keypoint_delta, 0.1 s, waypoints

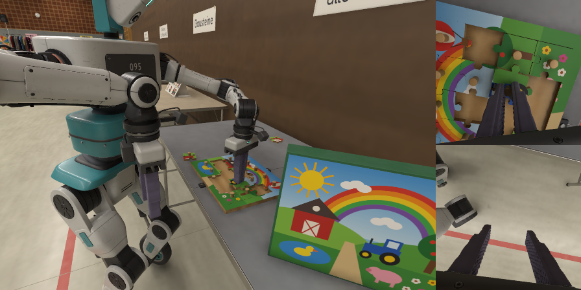R -143 330 403, 0 100 0, 49 0 -87, 58. L 94 420 662, 0 100 0, -69 1 -72, 12. Base. Camera 458, 2 40 92, 100 -4 0

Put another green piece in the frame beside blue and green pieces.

R500500500500499501501500501 L500511500508499509492499492 B500500500
